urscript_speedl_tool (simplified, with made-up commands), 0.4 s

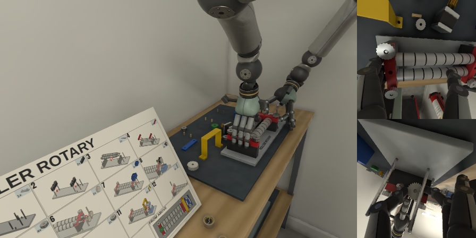R 381 403 832, -61 63 -48, 78 37 -50, 30, tips 0 -27 145, 23 88 140, 0 21 146, -23 85 143. L 233 380 684, 13 98 15, 61 -20 77, 126, tips 0 76 145, 23 -74 147, 0 -74 147, -23 -74 147. Base. Camera 473, -3 43 90, 100 6 0

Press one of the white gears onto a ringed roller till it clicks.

right: speedl(in_tool([-0.012, -0.002, 0.016, 0.00, 0.00, 0.00]), a=5)
right: rq_move(226)
right: set_thumb([0.000, 0.017, -0.005])
right: set_index([0.000, 0.002, 0.000])
right: set_middle([0.000, -0.025, -0.013])
right: set_ring([0.000, 0.003, 0.000])
left: speedl(in_tool([-0.001, 0.006, 0.001, 0.00, 0.00, 0.00]), a=5)
left: rq_move(0)
left: set_thumb([0.000, 0.000, 0.000])
left: set_index([0.000, 0.000, 0.000])
left: set_middle([0.000, 0.000, 0.000])
left: set_ring([0.000, 0.000, 0.000])
set_base([0.000, 0.000, 0.000])
